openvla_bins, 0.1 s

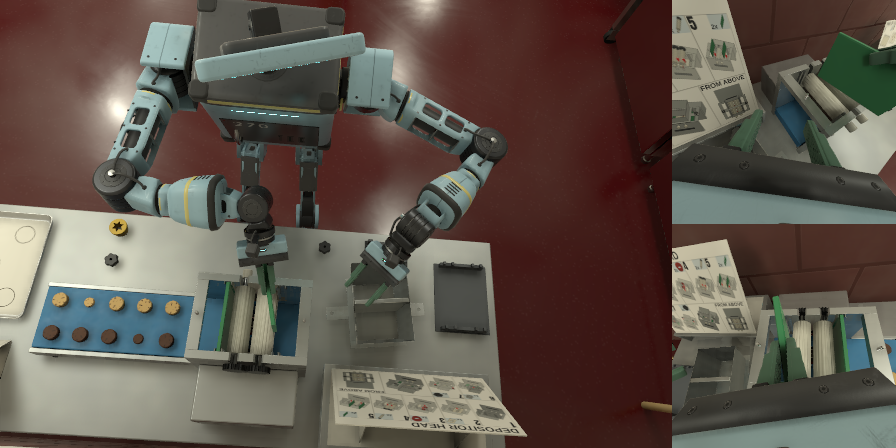R -159 151 1172, 9 94 34, -98 14 -14, 10. L 58 166 1222, -61 75 25, -71 -66 24, 58. Base. Camera 1506, 7 -40 -91

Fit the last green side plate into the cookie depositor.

133 138 127 127 134 140 0 128 128 128 128 128 128 135 128 128 128
